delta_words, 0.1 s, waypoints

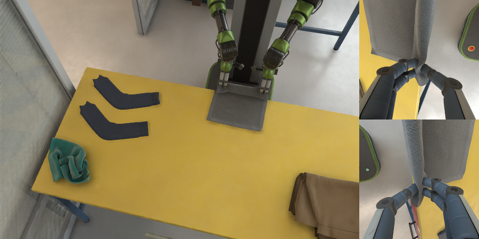R 176 1470 999, -10 92 -39, -21 -40 -89, 4, tips 0 -9 145, 12 13 147, -12 11 147. L 375 1470 952, -10 92 -39, 22 40 89, 2, tips 0 10 146, 12 -10 146, -12 -8 146. Base. Camera 2328, -3 88 47, 100 3 0

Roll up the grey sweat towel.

R left 6 down 4 near 22 tipaway 12 tipright 3 close 4t500516492i500486494m500485494 L left 6 down 4 near 22 tipaway 12 tipright 3 close 2t500482492i500513495m500512495 B501499500
